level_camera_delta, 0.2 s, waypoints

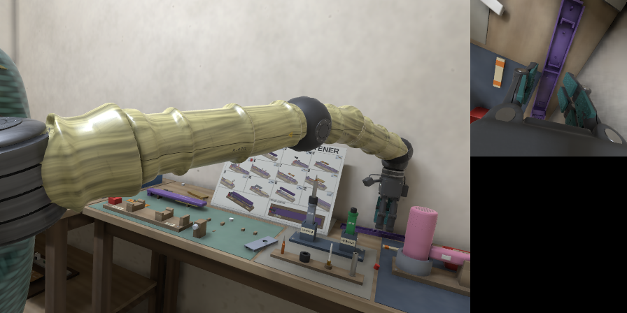R 513 319 979, 0 100 0, 32 0 95, 49. Base. Camera 368, 2 16 99, 99 -10 0

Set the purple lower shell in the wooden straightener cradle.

R503519502 B500500500
